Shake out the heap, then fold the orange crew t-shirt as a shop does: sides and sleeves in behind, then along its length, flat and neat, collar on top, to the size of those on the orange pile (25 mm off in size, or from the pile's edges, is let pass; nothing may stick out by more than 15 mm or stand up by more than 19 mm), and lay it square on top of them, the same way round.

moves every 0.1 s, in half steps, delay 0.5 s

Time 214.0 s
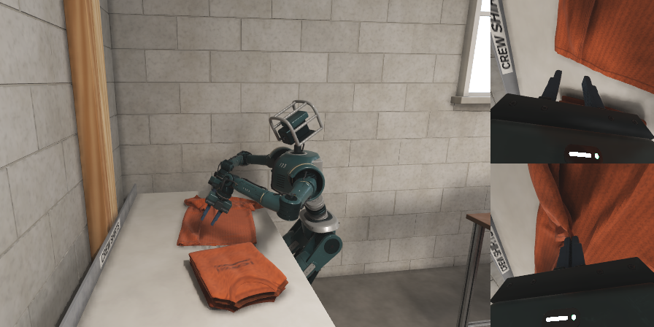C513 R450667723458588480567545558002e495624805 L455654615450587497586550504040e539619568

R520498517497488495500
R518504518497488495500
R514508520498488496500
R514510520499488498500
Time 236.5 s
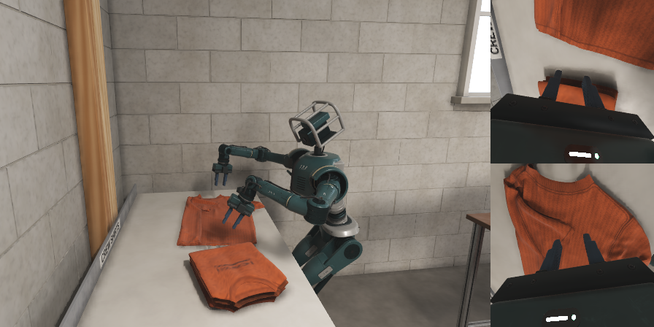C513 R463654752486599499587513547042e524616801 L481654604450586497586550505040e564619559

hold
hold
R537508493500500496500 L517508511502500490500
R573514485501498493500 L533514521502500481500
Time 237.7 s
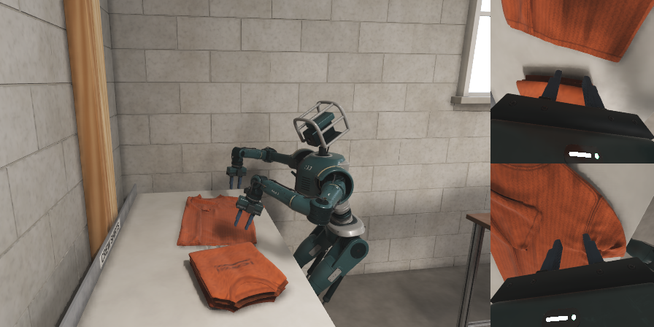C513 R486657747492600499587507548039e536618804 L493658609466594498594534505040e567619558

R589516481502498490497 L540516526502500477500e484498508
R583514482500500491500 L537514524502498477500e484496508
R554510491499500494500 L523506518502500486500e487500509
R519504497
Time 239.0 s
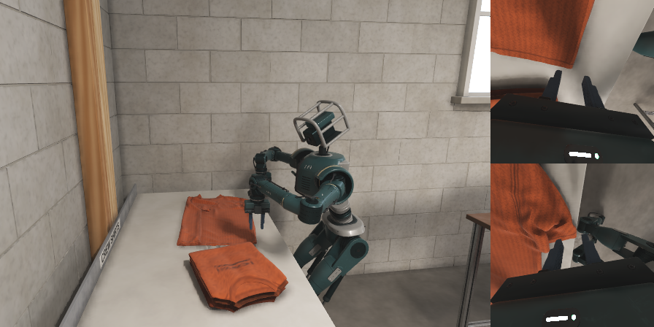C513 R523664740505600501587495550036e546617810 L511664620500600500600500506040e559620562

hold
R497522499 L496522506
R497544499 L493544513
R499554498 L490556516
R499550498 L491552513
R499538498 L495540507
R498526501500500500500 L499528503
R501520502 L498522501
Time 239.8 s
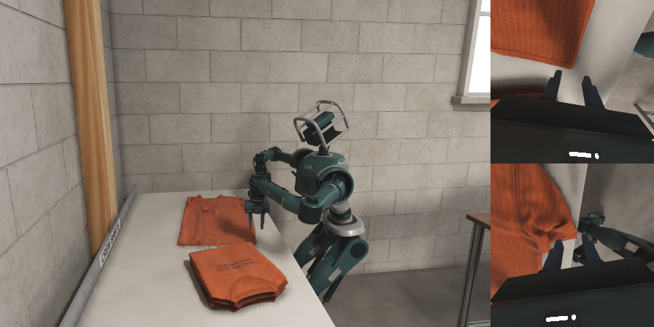C513 R523666740505600501587496550036e546618810 L511666620500600500600500506040e558620562

R500520500 L500522500
R500520500 L500522500
R500518500 L499520498
L500514500
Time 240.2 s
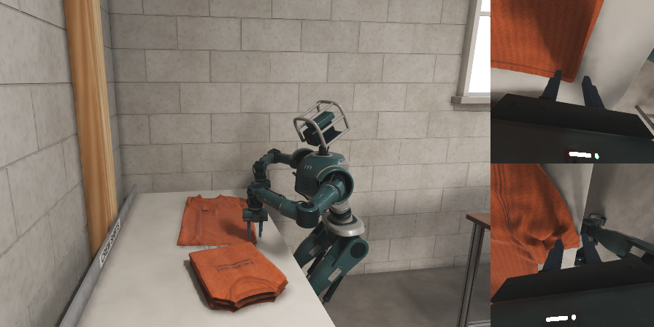C513 R523676739505600500587495550036e546621810 L509676623500600500600500506040e556625564

R500504500
L500504500499500498500
hold
hold
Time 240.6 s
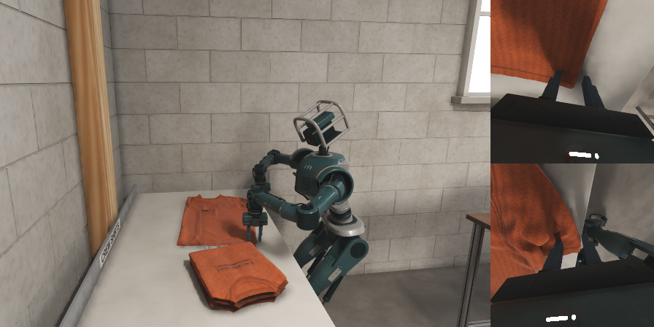C513 R523680739505600501587495550036e546622810 L509681623500600500600500506040e557627564

R500504500502500499496 L500504500499500498494
hold
R500504500499500498500
R500504500
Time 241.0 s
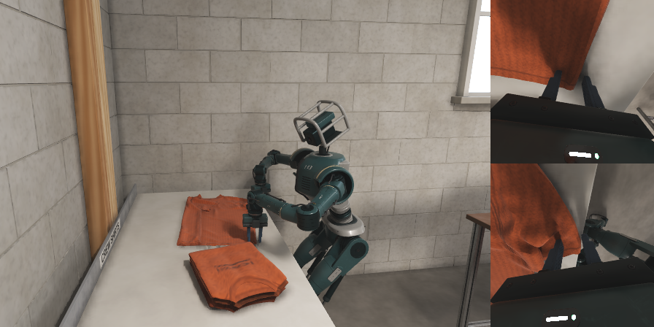C513 R523681739505600500587496550035e546622810 L509682623499600500600501506040e557628564

hold
hold
R500504500502500499493 L500504500502500499495
L499504498
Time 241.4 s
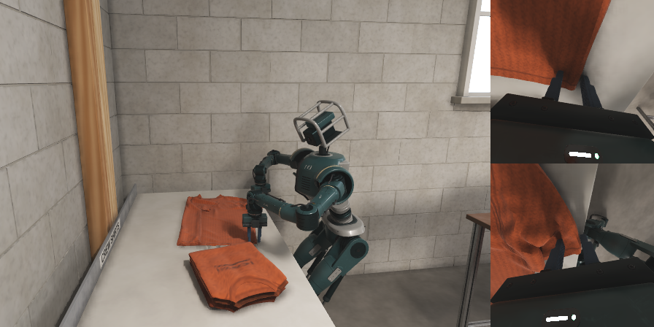C513 R523681739504600501587496550031e546622810 L509682623499600500600501506034e556628564

R500504500 L499504498499500498497
R500504500 L502504499499500498490
L502504499
R500504500499500498496 L502506499499500498504
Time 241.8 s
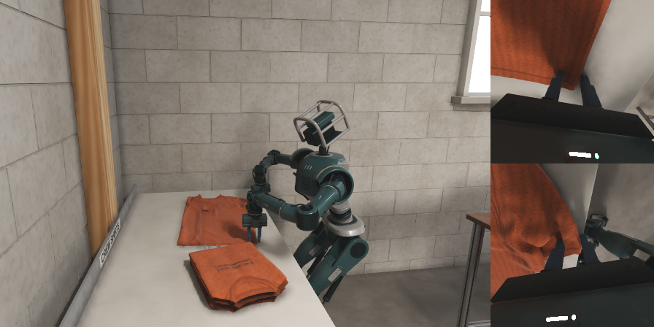C513 R523681739505600500587496550031e546622810 L509682623499600500600501506034e556628564

hold
R500504500
L499504498
R500504500501500497494 L499504498501500497492
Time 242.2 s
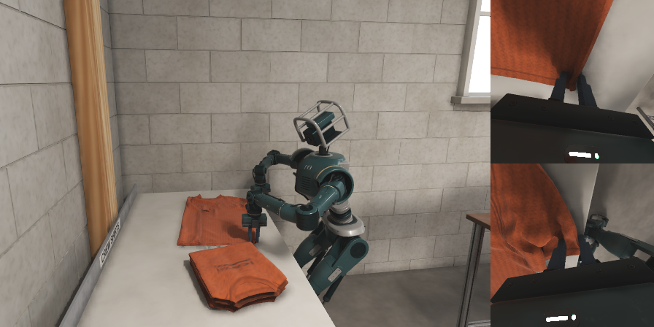C513 R522681739504600501587496550024e546623809 L508682623499600500600501506019e556628564

hold
R500504500 L500506500500500500500
hold
hold
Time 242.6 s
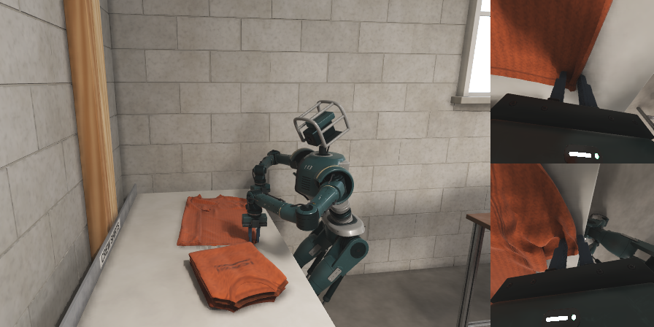C513 R522681739504600500587496550020e546623810 L508682623499600500600501506023e556628564

hold
R500504500500500500496 L500504500499500498495
hold
R500504500502500499496
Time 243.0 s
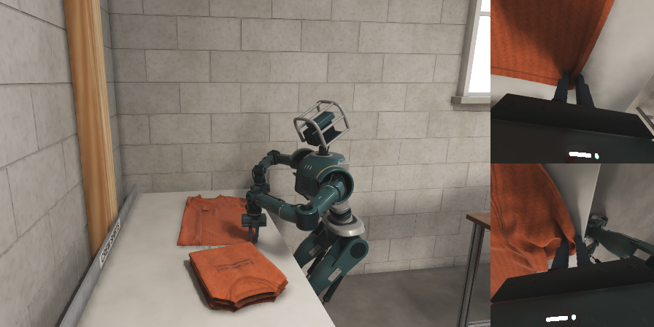C513 R522681739505600500587496550014e545623809 L508682623499600500600501506015e556628564

hold
R500504500499500498497 L500506500501500497496
R499504498499500498500
R499504498502500499503 L499506498
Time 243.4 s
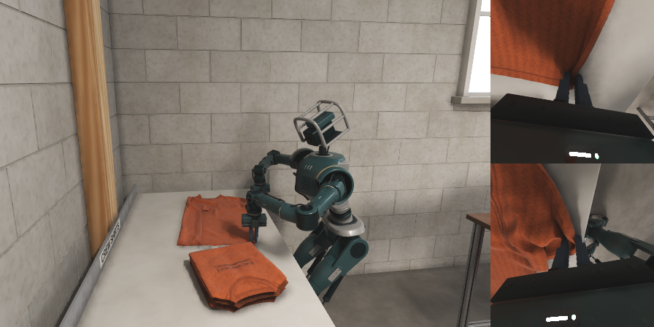C513 R522681739505600500587496550011e545623809 L508682623499600500600501507011e556628564

L499506498500500500500
hold
R500504500499500498500
R500504500499500498495
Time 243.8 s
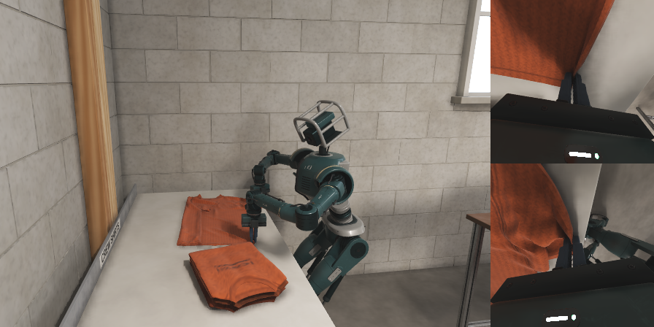C513 R521681739505600500587496550005e545623809 L508682623500600500600500507006e556628565

hold
hold
L499506498
hold
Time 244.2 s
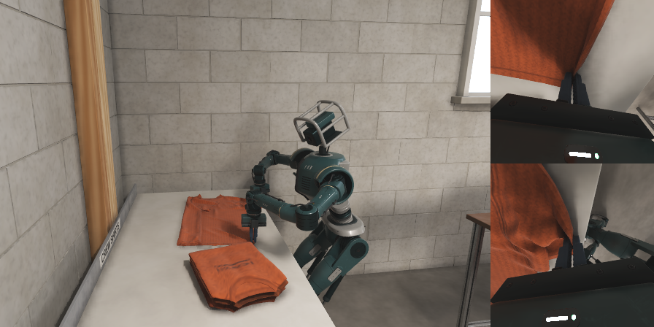C513 R521681739505600501587495550005e544623809 L507682623499600500600501507006e556628564

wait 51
R499490503500502500500 L500498500
R498476505500504500500 L498492501
R497468508500504500500 L498486501500500500495
R498468510500504500500 L498482501
R498468510500504500500 L500482500
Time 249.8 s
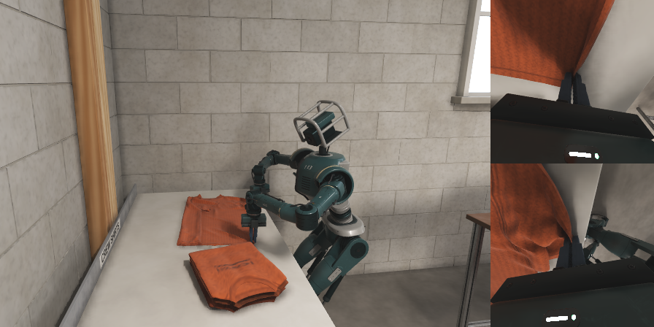C513 R521681739505600501587495550003e545623809 L507682623500600500600500507006e556628564

R497468508500504500500 L498484501
R497468508500506500500 L498484501
R497470508 L499484503
R498482505 L501490502
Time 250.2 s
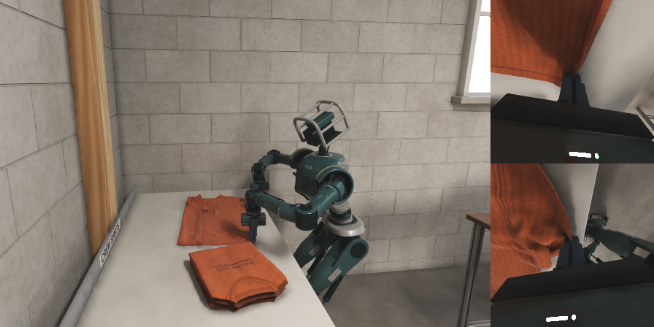C513 R521677740505600500588495548003e546621810 L507680623500600500600500507003e556627565

hold
R500500500502502499500
hold
R500500500500500500500
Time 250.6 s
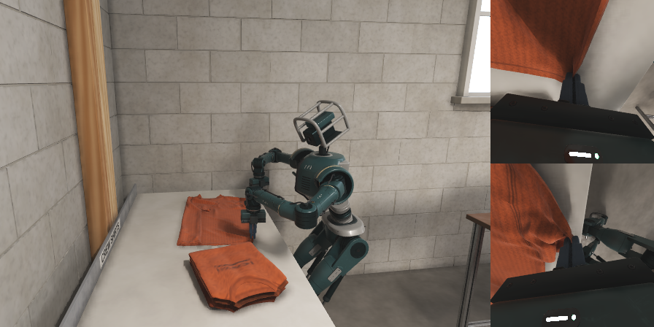C513 R520670742505600500589496545003e547619811 L507677623500600500600500507003e555626565

hold
hold
R487484502500504500500 L493494499501500497500
R475466504500508500500 L486486498500500496500
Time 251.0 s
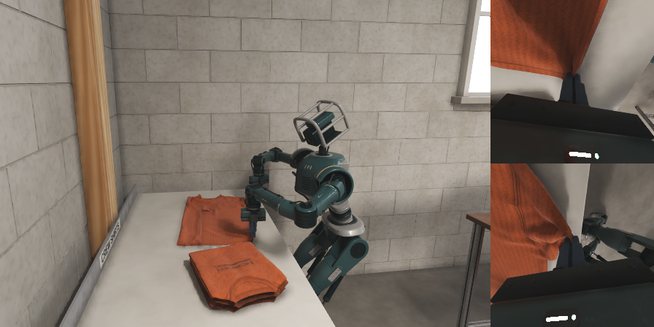C513 R520668742505600501590495544003e548619811 L507675623500600500600500507003e555625565

R469458505500510500500 L481482498500500496500e486488507
R471460506500510500500 L483484497500500496500e488488506
R471460506500510500500 L483484497500500496500e485490510
R471458506500510500500 L484484499500500496500
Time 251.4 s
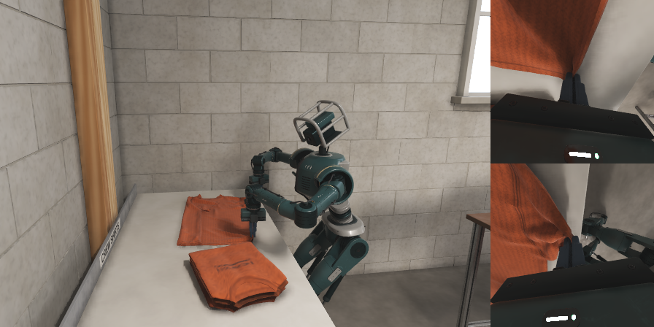C513 R520668742505600501590495544003e548619811 L507675623500600500600500507003e555625565

R471460506502508499500 L483484497500500496500
R470462507502508499500 L481486498502500495500
R463468503500510500500 L481488498
R458476501500510500500 L481492498501500497500
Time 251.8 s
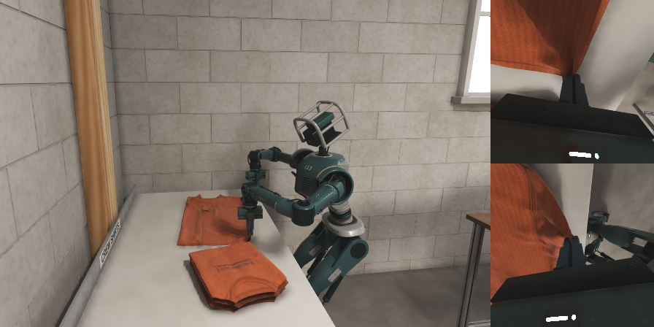C513 R515660743505600500592495538003e545617810 L503672623503600500600497507003e552623566

R457480499500510500500 L482494500500500496500
R455482500501510502500 L481494498500500496500
R455480500501510502500 L483494497
R456480498500510500500e477486481 L481492498501500497500
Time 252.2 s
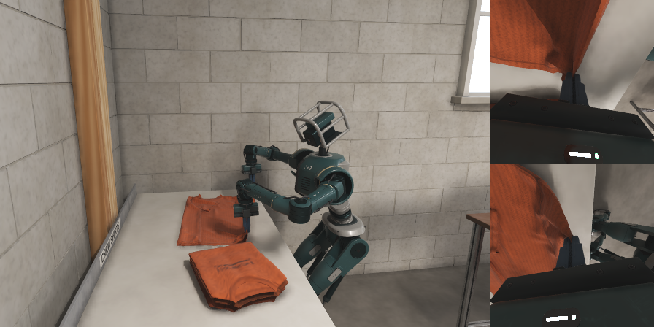C513 R508652745506600501595494532003e542616808 L500669622507600501600493507003e549622569

R456480498500510500500e479476481 L481492498500500496500
R455480500501508502500e482472482 L481494498500500496500
R455480500501508502500e481474480 L481494498
R459482499501508502500e485476483 L484494499501500497500
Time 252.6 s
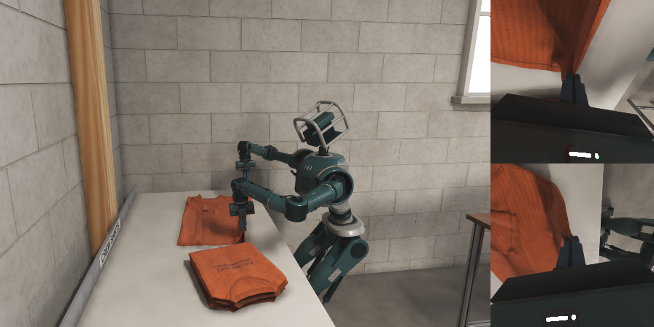C513 R499647745505600500597495525003e536615804 L496667622510600501599490507003e546621571

R475488499500506500500e489482488 L489496501
R491496500
L500500500
hold
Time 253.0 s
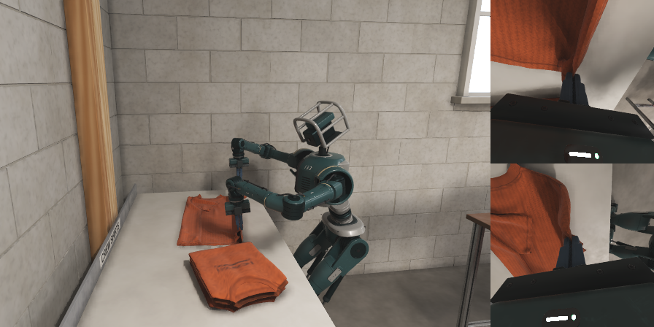C513 R489642745505600500598495518003e532610800 L492666622512599501599488507003e543621574

hold
hold
hold
hold
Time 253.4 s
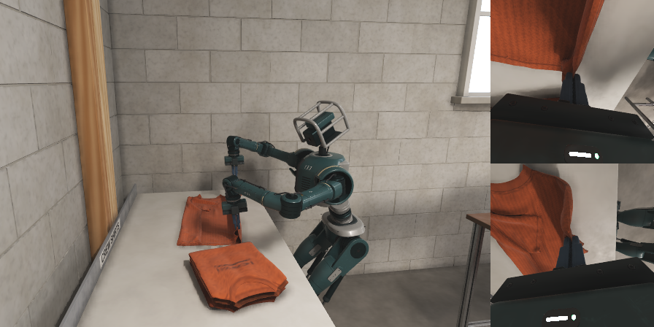C513 R484640744505600500599495514003e530607798 L489665622514599501599486507003e542620576

hold
hold
hold
hold
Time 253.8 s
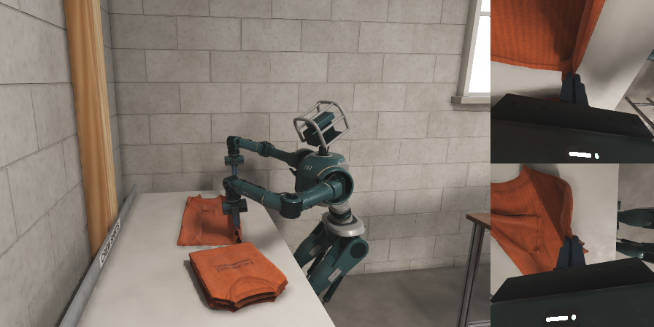C513 R484640744505600500599495514003e530607798 L489665622513599501599486507003e542620576

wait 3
R481504503501504502500 L495502498500500496500
R462508504501508502500 L487502497
R451512505501510502500 L484504499499500494500
R451512505500510504500 L486504498499500494500
R453512504500510504500 L486504498502500495500
R453512504500510504500 L485504497502500495500
R453510504500510504500 L485504497500500496500
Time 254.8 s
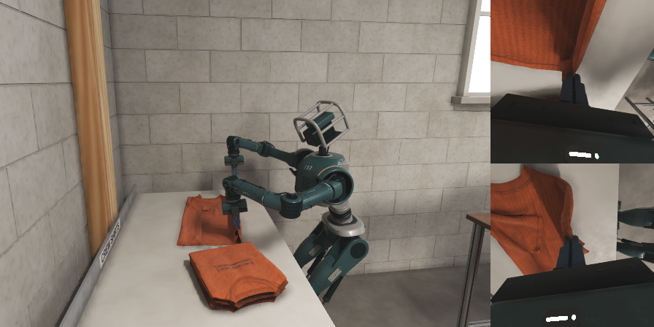C513 R483640745505600500599495513003e529607797 L489665622514599501599485507003e541620576

R454510506499510503500 L486504498500502496500
R454512506501510502500 L486502498500500496500
R453514504502510504500 L486504498499500494500
R456520502500510504500 L485508497499500494500
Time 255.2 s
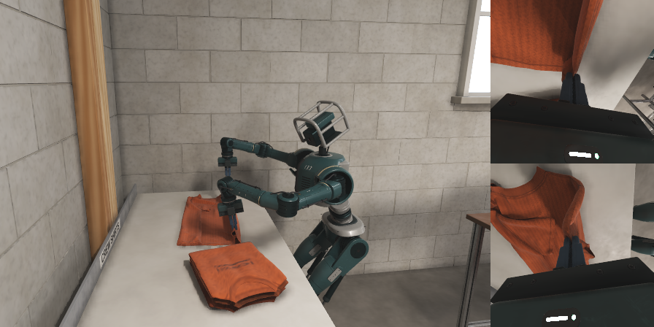C513 R472642746503600500600497506003e525608793 L486666621519598501598481507003e539620579

R462528499500510504500 L484510499500500496500
R462534497500512504500 L484512499500500496500
R462536497500512504500e488506481 L484514499500500496500
R463536499498512505500 L483514497502500495500
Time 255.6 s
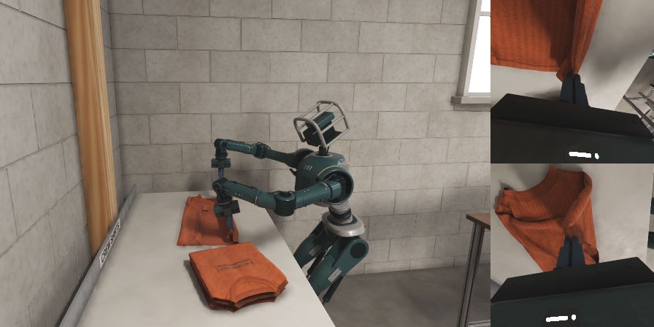C513 R462645746501600500600499498003e521608789 L483667621522597502597478507003e536620583

R462534499498512505500 L484514499
R462536497499512503500 L484512499500500496500
R462536497499512503500 L484514499500500496500
R470534498500510504500 L487512497500500496500
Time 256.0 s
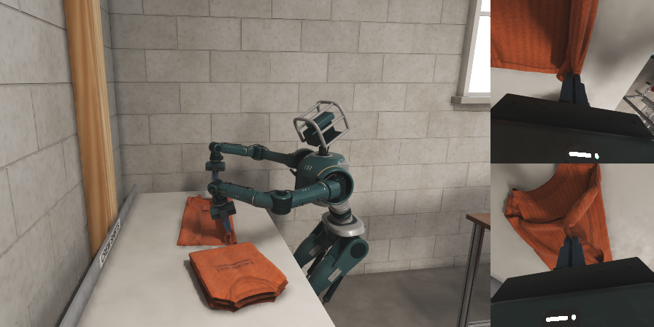C513 R453650746499600500600501491003e518610784 L479669621526596501596474507003e533620587

R477530498500508504500 L490512498
R480530497500508504500 L493510499499500498500
R480532497499508503500 L493512499501500497500
R482532496499508503500 L493512499500500496500
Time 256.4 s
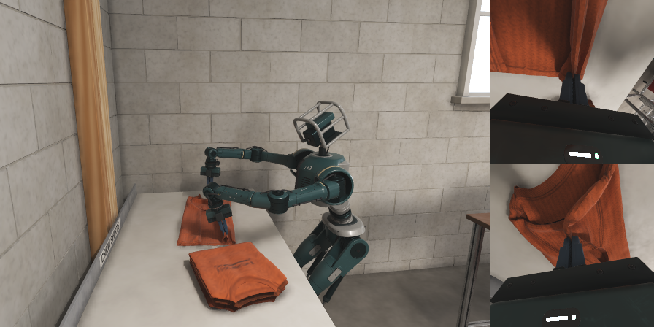C513 R445658746496600499598504482003e515612779 L476672621530595502595470506003e530621592

R483528497499508503500 L493510499
R487516497499506503500
R496506500
L500500500
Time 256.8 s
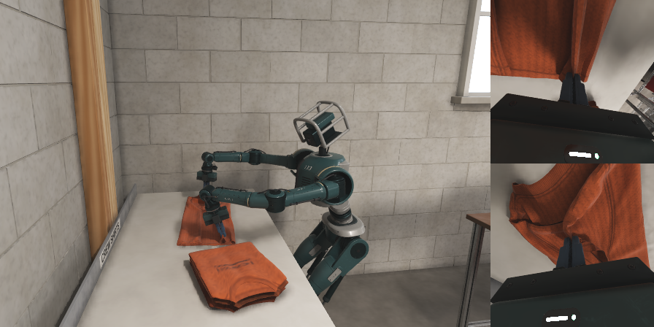C513 R440665745493600499597506476003e513615775 L473674620532595502595468507003e528622597

hold
hold
hold
hold
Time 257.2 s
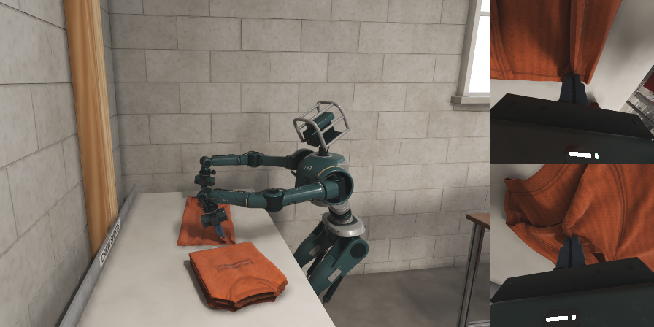C513 R436670744492600499595507470003e511618772 L472676620534594502594466507003e527623600

hold
R495506503500498504500 L502502499
R487510505499498507500 L503504501
R483514506500498509500 L504506500502500499500
R483512506500496509500 L504506500
R485512506500496509500 L504506500
R483512506500496509500 L504506500
R483514506500498509500 L504506500
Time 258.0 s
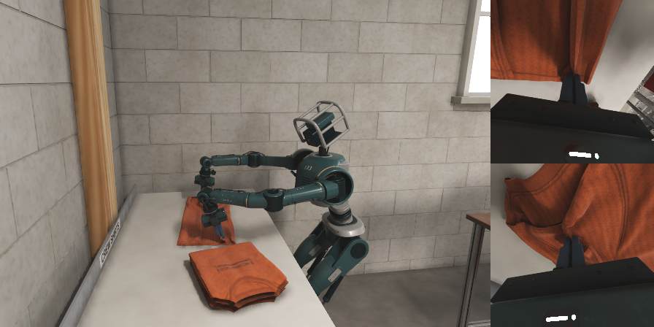C513 R436671745490600498595509471003e511618772 L472676620534594502594466507003e527623600

R485512506500498509500 L504504500
R491506505 L504502500
R496502502
L502502499499500498500
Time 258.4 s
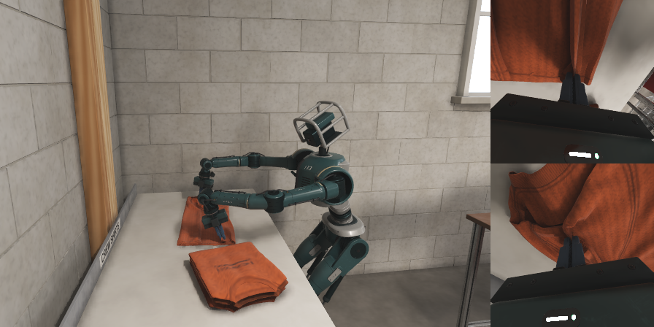C513 R432674746485599498595514473003e512620773 L473677620534594503594466506003e527624599

hold
L500500500
hold
R500500500500500500525 L500500500500500500522
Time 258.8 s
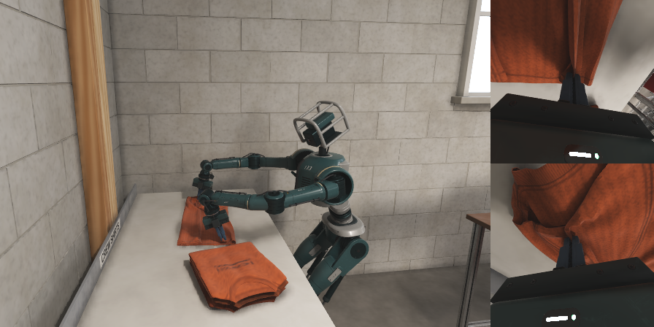C513 R430676747479598497595519475003e512621773 L474678620534594503594466506003e528624598

hold
hold
hold
hold
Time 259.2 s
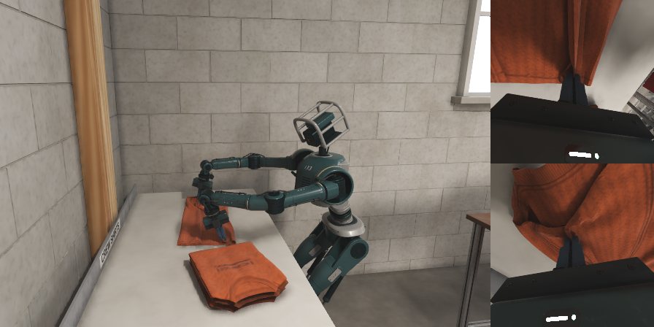C513 R429676747479598497595519475003e512621773 L474678620534594502594465506003e528624598

hold
hold
hold
R480490501498500510503 L479490499500500500505
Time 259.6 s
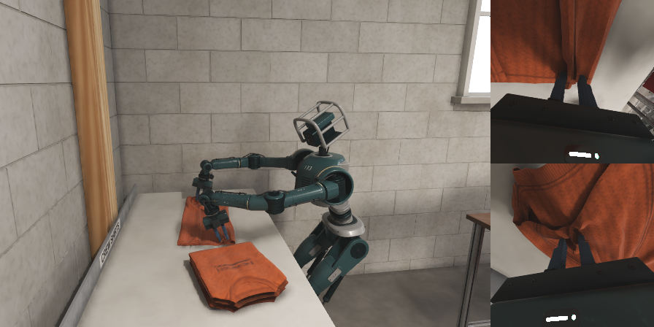C513 R429676747479598497595519475027e512621773 L474678620534594502594465506025e528624598

R465478502497498517505 L462478497499500503507
R479462502500494513500e501482506 L470466495499500507500
R502450499502490504500e506472512 L484458490498500514503
R514440497503486501500 L491456487498500519500
R515442499504486498504 L492456488498500519500
R515444499505486497500 L493456490499500516500e514476461
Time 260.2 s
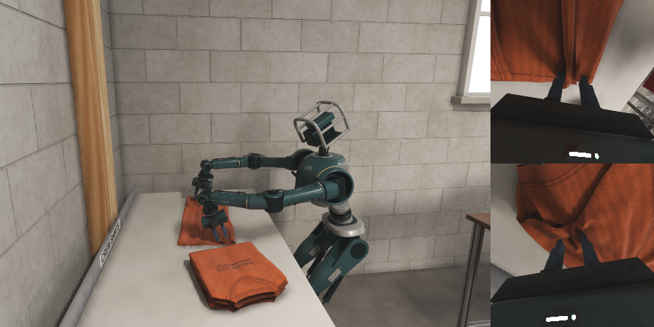C513 R427674747475597497594523475033e512621773 L471677620534594503594465507032e527624600

R514444497505486497500 L492456488499500516504e515476468
R514444497504486498500e502482504 L492456488498500519500e516476469
R513448498504488498500e503476501 L491460491497500517500
R508468498 L495474496498500510500
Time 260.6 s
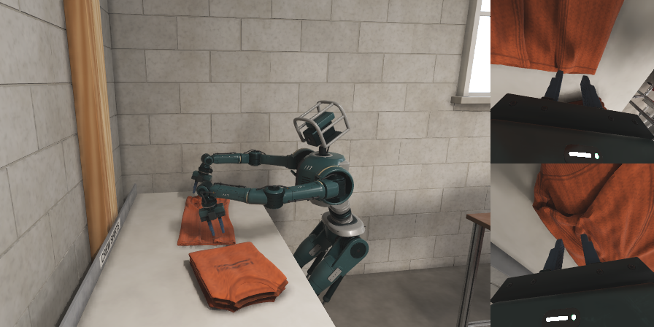C513 R427664747472596496595527483037e513616775 L468669618524597502597476507035e527619599

R504486498
hold
L500502500
hold
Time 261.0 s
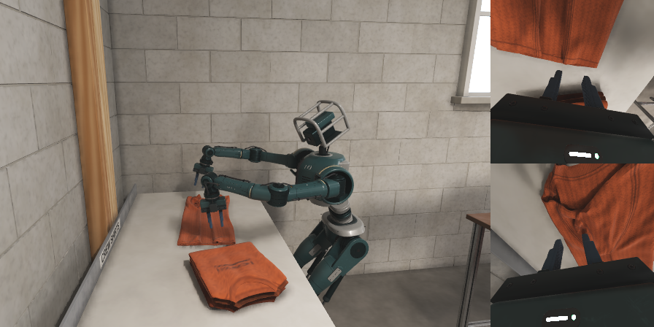C513 R430652746474596496596526493037e513611777 L466659616511599500599489507039e530614592

hold
R515512463502496495500
R530522426503492487500
R537528405503490485500
R537526409503490487500
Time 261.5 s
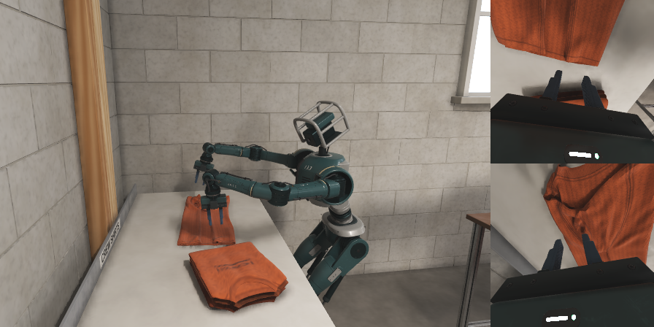C513 R431649746474597496597526495037e514609777 L465657616509600500599491507039e531613590

R538526411503490487500e484504459
R538526411503490485500e483502450
R537526409503490485500e482504442
R535526415503492487500
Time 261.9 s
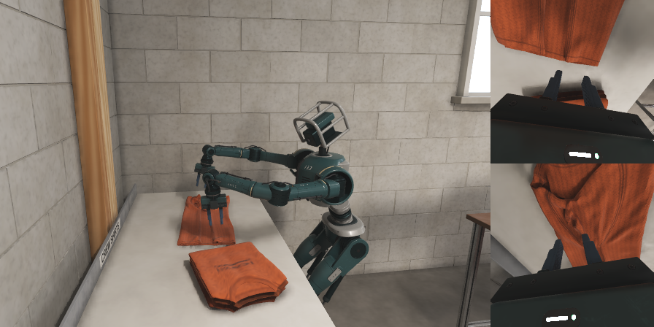C513 R435652736480598497598520499037e512610774 L465657616509600500599491507039e531613590

R522516446503494492500
hold
R500500500
hold
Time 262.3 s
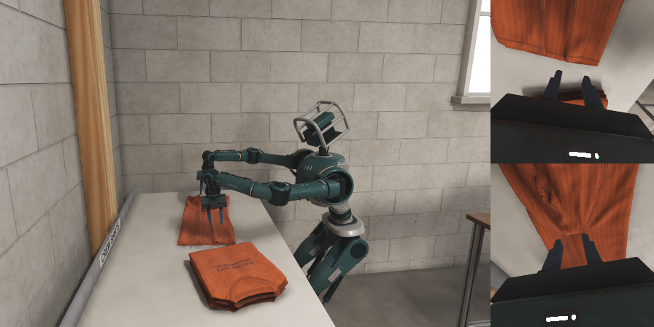C513 R443658717490599498599510507037e509611765 L465657616509600500599491507039e531613590

R500504500
R503524496
R504546491
R505560488
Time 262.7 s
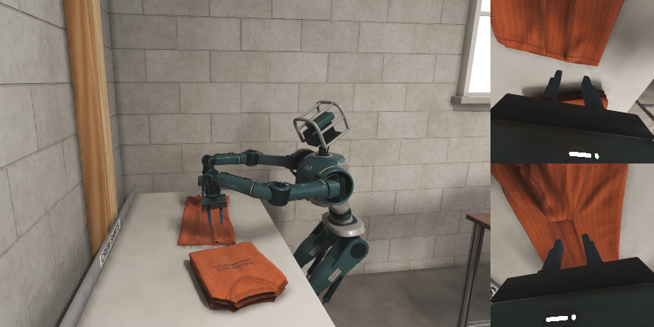C513 R446660708495600500599505510037e507612757 L465657616509600500599491507039e531613590

R506556490
R504544494
R502530499
R500522500
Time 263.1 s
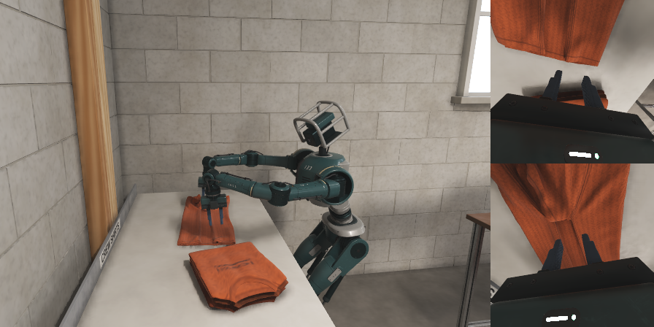C513 R447664707495600499599505510037e507613757 L465657616509600500599491507039e531613590

R500522500
R500522500
R500520500
R500512500
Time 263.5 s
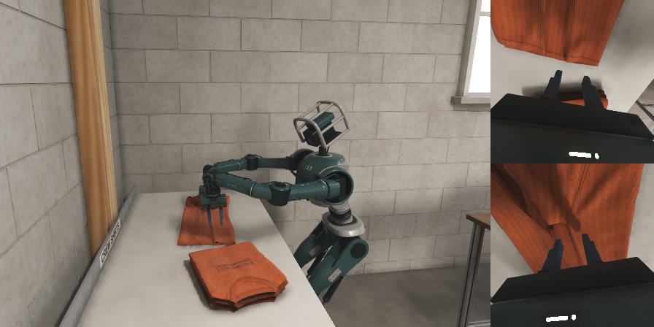C513 R448674706495600499599505510037e506619757 L465657616509600500599491507039e531613590

R500506500
hold
hold
R501500502500500500493
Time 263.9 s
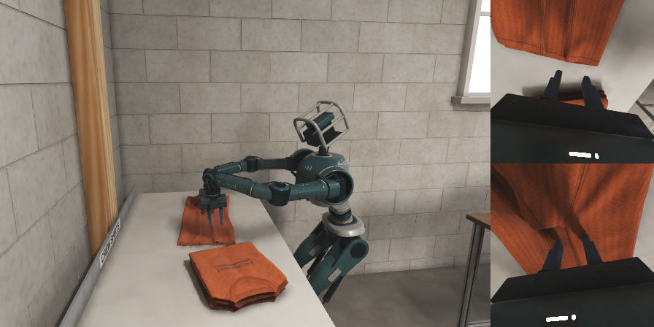C513 R448679706495600499599505510037e507622757 L465657616509600500599491507039e531613590

R503500501500500500487
hold
R502500499500500500494
R503500501e499490503
R503500501500500500494e499490503
